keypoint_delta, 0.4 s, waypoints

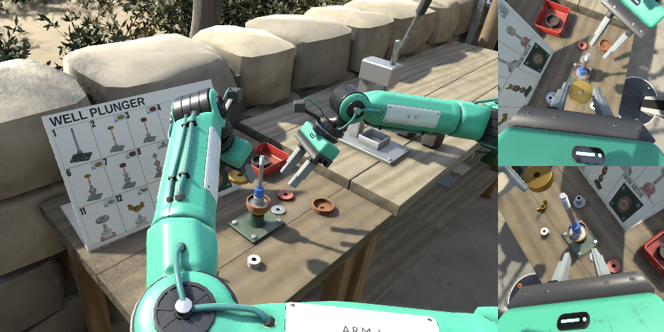R 123 523 785, -54 83 -16, -28 0 96, 42. L 6 464 704, 35 82 44, 79 0 -62, 46. Camera 654, 3 54 84, 100 -5 0

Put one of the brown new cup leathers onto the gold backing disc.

R587533539511500462489501537 L534448540490501508510501493
